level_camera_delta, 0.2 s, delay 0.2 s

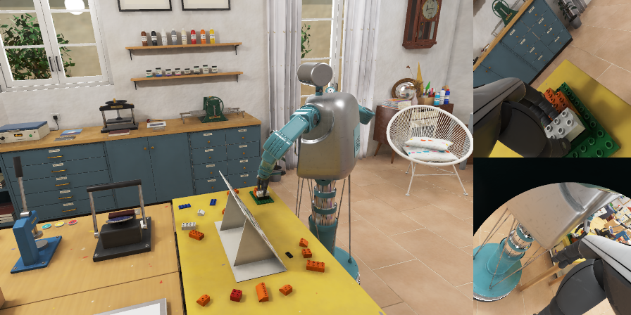R 588 465 1955, -1 100 0, -50 0 -87, 96, tips 15 -12 123, 21 106 124, 4 106 125. L 109 706 1455, -4 100 0, 23 1 -97, 27, tips 15 -26 124, 21 -67 125, 4 -68 125. Base. Camera 756, -2 33 95, 100 5 0

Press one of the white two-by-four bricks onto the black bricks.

R500500500t500500500i500500500 L500500500500500500503t500503500i500498500m500499500 B500500500
